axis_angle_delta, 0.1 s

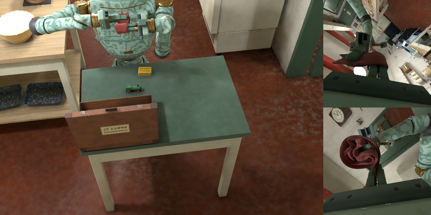R 446 5 509, -1 100 -1, -47 -1 -88, 4. L 498 -9 489, 0 -100 0, 91 0 -42, 4. Base. Camera 1883 31 1542, -64 6 -77, 12 99 -2

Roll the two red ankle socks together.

right position: 0.3 -0.1 0.5; rotation: 0.05 1.00 -0.04 5.1; gripper: 0.0
left position: 0.1 0.0 -0.1; rotation: 0.04 1.00 0.00 4.0; gripper: 0.0
base: 0.0 0.0 0.0
